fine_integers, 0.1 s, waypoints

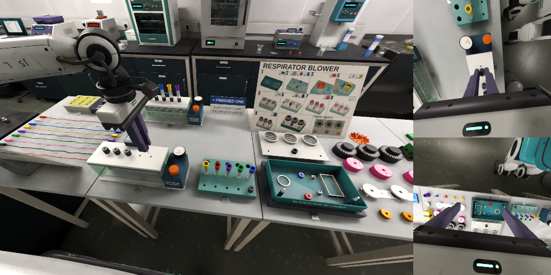R 320 -380 367, 0 0 -100, 0 100 0, 128. L 413 249 180, 0 0 -100, -100 -2 0, 17. Base. Head 9 46. Camera 150 13 516, 69 11 -71, 16 -99 0
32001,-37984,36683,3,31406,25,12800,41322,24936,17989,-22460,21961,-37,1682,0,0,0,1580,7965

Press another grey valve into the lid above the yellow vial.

31999,-37986,36672,2,31413,15,12800,41634,28516,16925,-22401,21926,32,968,-4,1,2,1716,7946
